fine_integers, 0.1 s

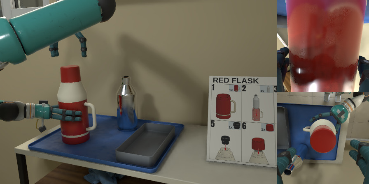R 453 -162 356, -1 1 -100, -10 99 1, 107, tips 0 -63 145, 12 61 146, -12 61 146. L 452 -162 126, 72 -68 -15, 69 73 1, 126, tips 0 75 145, 12 -74 147, -12 -74 147. Base. Camera -357 -782 431, 90 38 -23, 38 -92 -3
45322,-16164,35622,1587,-31315,-192,10699,0,-6265,14540,1152,6144,14642,-1151,6144,14641,45212,-16187,12618,6558,16214,-5464,12610,0,7509,14547,1152,-7403,14656,-1152,-7403,14656,0,0,0

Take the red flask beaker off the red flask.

45323,-16164,35422,1587,-31315,-194,10099,0,-5765,14539,1151,5644,14641,-1152,5644,14641,45205,-16151,12638,6562,16218,-5458,12610,0,7109,14547,1151,-7003,14656,-1151,-7003,14656,-9,-11,0
